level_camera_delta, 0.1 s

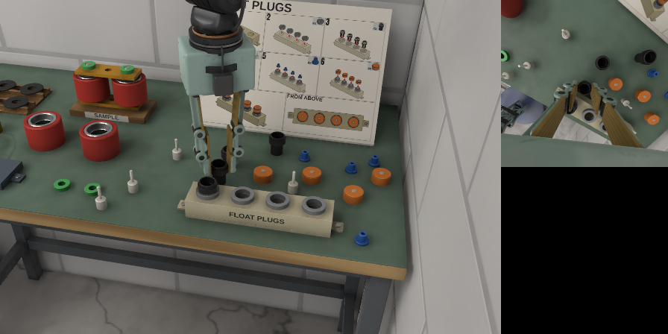R -50 589 846, 0 100 0, 97 0 25, 35. Base. Camera 661, 1 58 81, 100 -2 0

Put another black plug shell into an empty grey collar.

R510468484500500500493 B500500500
